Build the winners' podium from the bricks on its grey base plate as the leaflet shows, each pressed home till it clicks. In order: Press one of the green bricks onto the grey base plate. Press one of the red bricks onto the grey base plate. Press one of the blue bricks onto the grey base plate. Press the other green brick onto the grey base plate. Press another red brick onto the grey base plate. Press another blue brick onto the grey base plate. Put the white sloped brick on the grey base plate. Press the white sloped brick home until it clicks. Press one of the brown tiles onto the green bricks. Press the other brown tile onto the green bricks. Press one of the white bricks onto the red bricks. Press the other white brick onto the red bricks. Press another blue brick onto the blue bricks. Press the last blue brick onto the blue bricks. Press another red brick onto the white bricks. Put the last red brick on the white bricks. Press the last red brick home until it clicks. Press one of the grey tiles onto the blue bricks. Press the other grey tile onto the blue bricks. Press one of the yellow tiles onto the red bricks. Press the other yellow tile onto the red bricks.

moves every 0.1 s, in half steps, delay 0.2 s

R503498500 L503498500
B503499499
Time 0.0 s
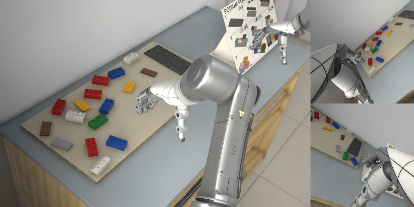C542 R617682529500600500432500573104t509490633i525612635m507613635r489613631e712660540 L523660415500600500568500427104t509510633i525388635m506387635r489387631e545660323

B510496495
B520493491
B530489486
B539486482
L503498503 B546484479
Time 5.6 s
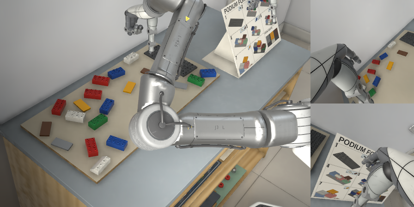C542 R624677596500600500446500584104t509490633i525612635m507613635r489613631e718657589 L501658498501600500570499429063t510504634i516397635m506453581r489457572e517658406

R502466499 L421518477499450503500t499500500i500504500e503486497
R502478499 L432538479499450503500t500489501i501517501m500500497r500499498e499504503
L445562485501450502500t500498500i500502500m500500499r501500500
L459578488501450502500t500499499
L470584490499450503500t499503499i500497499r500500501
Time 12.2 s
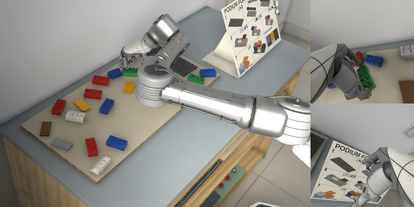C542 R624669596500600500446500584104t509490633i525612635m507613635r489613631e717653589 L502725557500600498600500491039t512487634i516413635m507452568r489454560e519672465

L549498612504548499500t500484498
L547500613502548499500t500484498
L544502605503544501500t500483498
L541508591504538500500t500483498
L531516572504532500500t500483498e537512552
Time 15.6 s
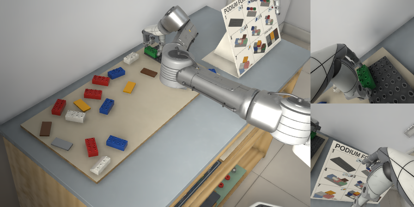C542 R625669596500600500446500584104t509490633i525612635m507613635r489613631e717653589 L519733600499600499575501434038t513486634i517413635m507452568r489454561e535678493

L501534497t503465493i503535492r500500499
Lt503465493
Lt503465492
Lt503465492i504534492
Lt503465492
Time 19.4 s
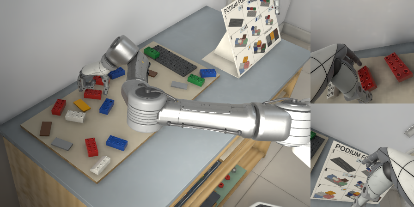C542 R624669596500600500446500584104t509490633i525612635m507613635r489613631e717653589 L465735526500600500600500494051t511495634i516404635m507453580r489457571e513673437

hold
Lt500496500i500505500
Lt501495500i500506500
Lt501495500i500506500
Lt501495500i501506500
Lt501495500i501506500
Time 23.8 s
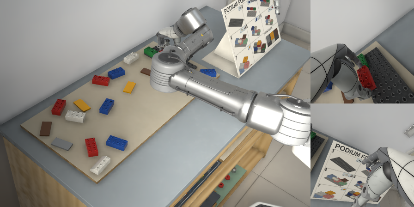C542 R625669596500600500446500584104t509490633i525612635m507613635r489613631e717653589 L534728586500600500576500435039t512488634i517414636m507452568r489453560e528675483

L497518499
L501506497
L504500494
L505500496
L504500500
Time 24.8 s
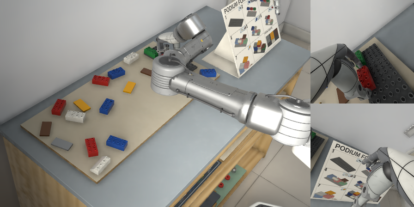C542 R625669596500600500446500584104t509490633i525612635m507613635r489613631e717653589 L534733586500600499577500436040t512488634i517414636m507452568r489453560e528678483

L501502497
L501504497
L501506497
hold
L501506497
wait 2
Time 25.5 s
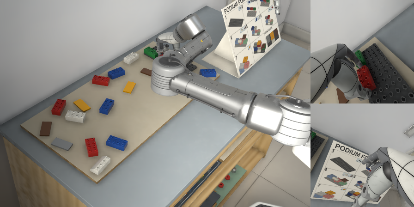C542 R625669596500600500446500584104t509490633i525612635m507613635r489613631e717653589 L534733586499600500577500436039t512488634i517414636m507452568r489453560e528679483

L501514497t504473496i502524495
L501524497t505465493i503532492e505506507
L501530497t504464493i503533492e505508507
L500534496t505463492e504516505
L499532496t503464492i504534491e504520505
Lt503464492e504514505
Lt503464492
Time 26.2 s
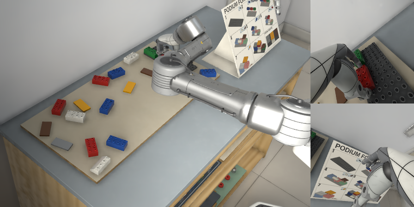C542 R625669596500600500446500584104t509490633i525612635m507613635r489613631e717653589 L534735587499600500577501436039t512488634i515415635m507452568r489453560e529679484

Lt503464493
L500522496t502472496i503525495
L500510496t501490499i501509499
L500498496t500501500i500499500
L500496496
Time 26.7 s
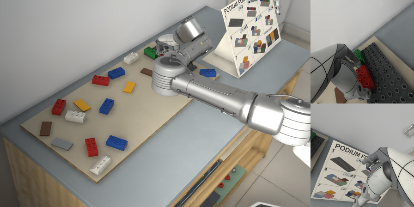C542 R625669596500600500446500584104t509490633i525612635m507613635r489613631e717653589 L534735587499600500577501436040t512489634i516414635m507452568r489453560e529679484

L502494495
L506484493t500501500i500499500
L505470492t500502500i500498500
L501456485t499506500i500491500m500501504r500501503
L493450471500498500500i500490500m500501506r500501505
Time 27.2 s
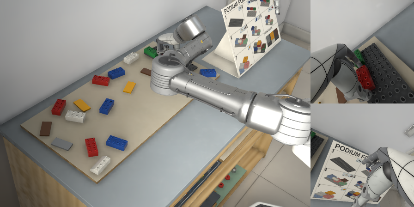C542 R625669596500600500446500584104t509490633i525612635m507613635r489613631e717653589 L534731585499600500577500436044t512492634i516412635m507452568r489453560e528677483

L479462439500494500500t499503500i500493500m500500506r500501506
L468480410499492498500t500499500m500500507r500501506
L461492391499492498500m500500506r500501505e458486413
L461498386497490499500m500501505r500502504e464486405
Re496506501 L461500386497490499500e469488403
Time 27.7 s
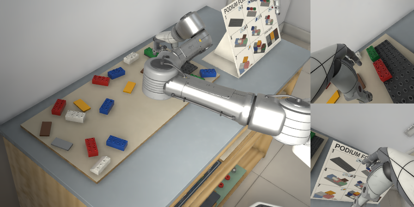C542 R624669596500600500446500584104t509490633i525612635m507613635r489613631e717653589 L527724565499600500581501441051t511495634i516403635m507453578r489455569e519672466

L461500386497490499500m500500501e472484399
L460502385497492499500r500500501
L460498385500492500500
L460500385500490500500
L461500386497490499500
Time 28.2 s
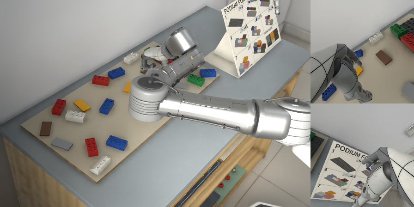C542 R624669596500600500446500584104t509490633i525612635m507613635r489613631e717653589 L517724537499600501585501447050t511494634i516403635m507453580r489457571e513668437

L461500386497490499500
L461498386497490499500
L461498386497490499500
L462500388500492500500
L462500388500492500500
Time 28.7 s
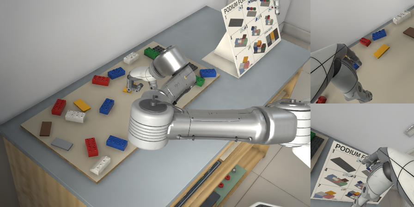C542 R624669596500600500446500584104t509490633i525612635m507613635r489613631e717653589 L505724504500600500590500456050t511494634i516403635m507453580r489456571e516659407

L464498388500490500500
L466498393500490500500
L467502401497492499500
L473506416497494499500
L479510433500494500500
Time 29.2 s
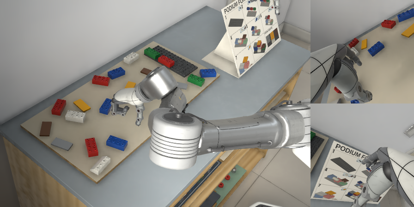C542 R624669596500600500446500584104t509490633i525612635m507613635r489613631e717653589 L496724478500600500593500462050t511494634i516403635m507453580r489456571e530644383

L486518452500494500500
L491522469
L496514484
hold
hold
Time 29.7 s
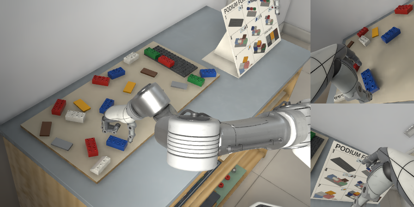C542 R624669596500600500446500584104t509490633i525612635m507613635r489613631e717653589 L492729466500600500594500465050t511494634i516403635m507453580r489456571e535639379

hold
L502498499
hold
L503498501
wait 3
L504514499
L504530499
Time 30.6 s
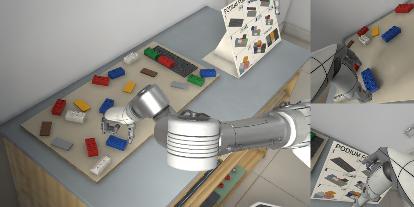C542 R624669596500600500446500584104t509490633i525612635m507613635r489613631e717653589 L492729466500600500594500465050t511494634i516403635m507453580r489456571e534639379

L502528499
L503516501
L503506501
hold
hold
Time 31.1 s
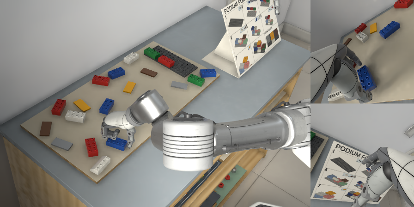C542 R624669596500600500446500584104t509490633i525612635m507613635r489613631e717653589 L492735466500600500594500465050t511494634i516403635m507453580r489456571e532642380

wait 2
Lt501496500i501506500
Lt501495500i501507500
Lt501495500i500507500
Lt501495500i500507500
Lt501496500i500506500
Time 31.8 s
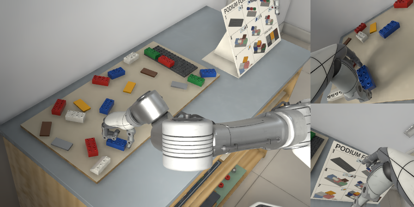C542 R624669596500600500446500584104t509490633i525612635m507613635r489613631e717653589 L492735466500600500594500465043t512490634i516410635m507453580r489456571e532642380

Lt500501500i500501500
Lt500494500i500506500m500500499r500500499
Lt501488500i501511500m500500496r500500497
Lt501483499i501516499
Lt501484499m500500497r500500497
L504484500t501483498m500500497r500500497
L506460504t501483498m500500497r500500497
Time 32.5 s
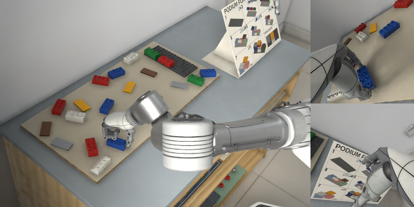C542 R624669596500600500446500584104t509490633i525612635m507613635r489613631e717653589 L492735466500600500594500465039t512488634i516413635m507453576r489456568e532642380

L516446526501504502500t501484498i502515498m500500497r500500497
L534446556500508500500t501484499i502516498m500500497r500499497
L547460585500508500500t500485499m500500497r500499497
L555478601500510500500t501484499m500500497r500499497
L560492608500510500500t501484498m500500497e440558578
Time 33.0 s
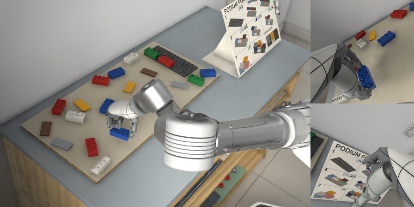C542 R625669596500600500446500584104t509490633i525612635m507613635r489613631e717653589 L498724478500600500592500461039t512488634i517413636m507453571r489456563e530643383

L561496610500510500500t501484498m500499498r500499498
L561496610500510500500t501484498m500499498
L562498607500510500500t501484499r500498499
L563496609501510502500t501484499
L562498607500510500500t501484499e476544623
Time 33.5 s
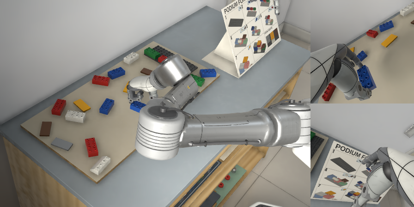C542 R624669596500600500446500584104t509490633i525612635m507613635r489613631e717653589 L514723507500600500588500453039t512488634i517413636m507452568r489454561e516659408

L560498608500512500500t501484498e485536625
L560498608500512500500t501484498e496534624
L562498607503510501500t501484498e504532623
L562500607503510501500t501484499e512530622
L560496608502510499500t501484499e521520623
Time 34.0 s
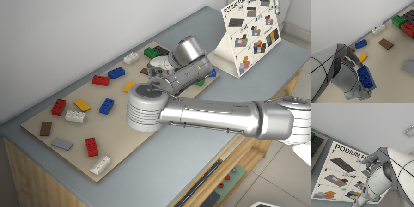C542 R624670596500600500446500584104t509490633i525612635m507613635r489613631e717654589 L530723537500600499583500444039t512488634i517413636m507452568r489453560e513669441

L562500607500510500500t501484499e530518619
L555498601503510501500t501484498
L550502588503508501500t501484498
L540510571503508501500t501484498i500515498
L529516553t501484499
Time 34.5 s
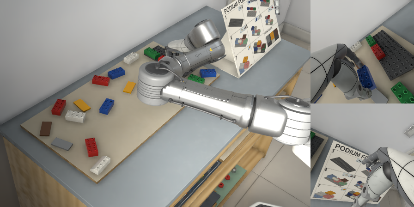C542 R625669596500600500446500584104t509490633i525612635m507613635r489613631e717653589 L546723565500600499578499437039t512488634i517413636m507452568r489453560e521673471

L516516530502504499500t502484499
L506508511
Lt502483498
Lt502484498
Lt502484498
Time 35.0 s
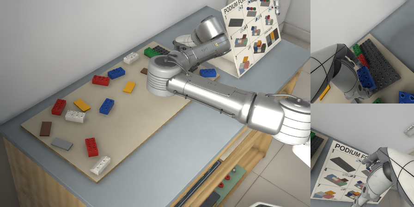C542 R625669596500600500446500584104t509490633i525612635m507613635r489613631e717653589 L550726573500600499576500435039t512488634i516414635m507452568r489453560e525676478

Lt502484498
Lt501484499
L499498496t501484499
Lt501484499
Lt501483498i502515498
Lt501483498
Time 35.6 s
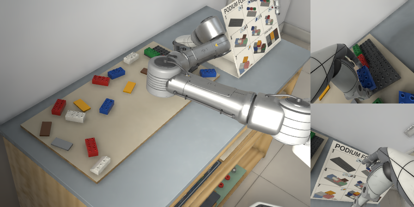C542 R625669596500600500446500584104t509490633i525612635m507613635r489613631e717653589 L550726573500600500576500435039t512488634i516414635m507452568r489453560e525676478

Lt501484498
L501502497t501484498
L501516497t501484499
L499530498500498500500t501484499e504516505
L497530499t501484499e505514507
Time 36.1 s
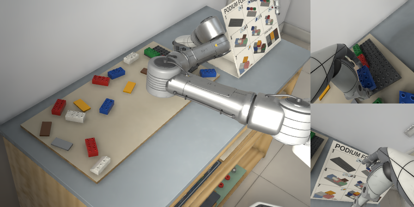C542 R625669596500600500446500584104t509490633i525612635m507613635r489613631e717653589 L550727573500600500576500435039t512488634i517413635m507452568r489453560e525677478

L497518497t501484498
L500508496t501483498
L504502494t501483498
L505500496t501484499i501516498
L504500500t501485499
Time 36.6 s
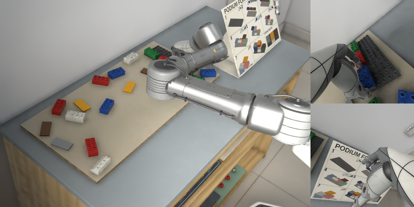C542 R625669596500600500446500584104t509490633i525612635m507613635r489613631e717653589 L549732572500600500576500436039t512487634i517413635m507452568r489453560e525679477

L503500501t501485499
L499500503t501485498
L497500499t501484498
L497500497t501484498
Lt501483498i501515498
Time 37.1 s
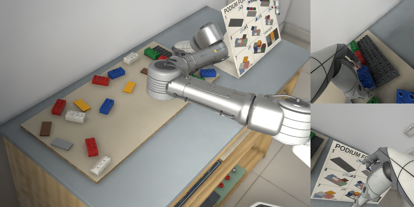C542 R625669596500600500446500584104t509490633i525612635m507613635r489613631e717653589 L550733573500600499576500436039t512488634i516414635m507452568r489453560e525679478

L501502497t501483498
L501504497t501483499
L501506497t501483499
Lt501484499
Lt501483498
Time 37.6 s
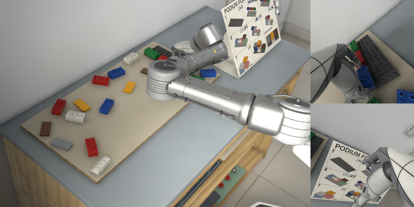C542 R625669596500600500446500584104t509490633i525612635m507613635r489613631e717653589 L550733573500600500576500435039t512488634i516414635m507452568r489453560e525679478

Lt501483498
Lt501483498
L501506497t501480498i502519498
L501514497t502468495i503529494m500500501r500501500
L501522497t503465493i504533492
L501528497t503464493i504534492
L499534498t503464493m500500499
L499530498t503464493r500499500
Lt503464493i504534492
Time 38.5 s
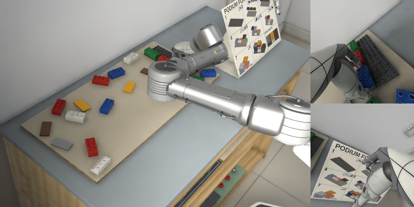C542 R625669596500600500446500584104t509490633i525612635m507613635r489613631e717653589 L550735573499600500577500436038t512487634i516414635m507452568r489454560e525681478

Lt503464493
Lt503464493
L500522496t502472496i503526495
L500510496t501490499i501509499
L500498496t500501500i500500501
L500496496i500499500
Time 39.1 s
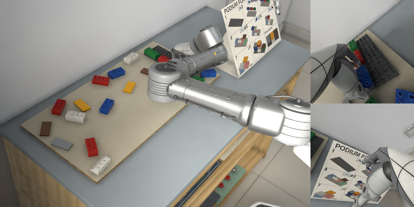C542 R625670596500600500446500584104t509490633i525612635m507613635r489613631e717654589 L550735573499600500577500436040t512488634i516414635m507452567r489453560e525681478

L502494495t500501500
L504484494
L504470494t500503500i500498500e499476503
L505462496t499507500i500492500m500501504r500502503e500472504
L503462497t499506500i500491500m500501506r500503507
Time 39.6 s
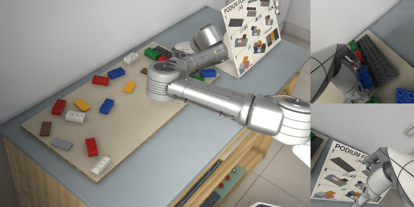C542 R624669596500600500446500584104t509490633i525612635m507613635r489613631e717653589 L550732572500600500576500436043t512491634i516412635m507452567r489453560e525678477

L501476497t499503500m500500508r500503507
Lt500499500i500498500m500500507r500501506
L499498498m500500506r500500504
Lr500500503
Lt500498500i500503500m500500503
